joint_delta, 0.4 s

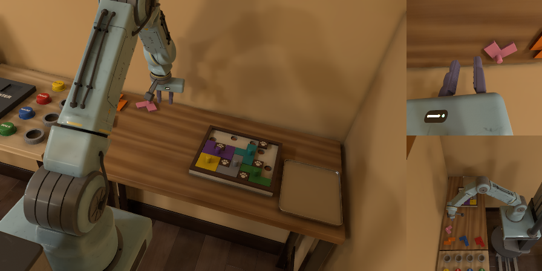R joints -3 46 2 95 -10 38 -17, 634 49 73, 11 4 -99, -20 98 1, 28. Torso joints 525. Base. Camera -249 -307 726, 74 16 -65, 28 -96 7

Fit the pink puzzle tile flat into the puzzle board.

R394569439377522541650500 B500500500
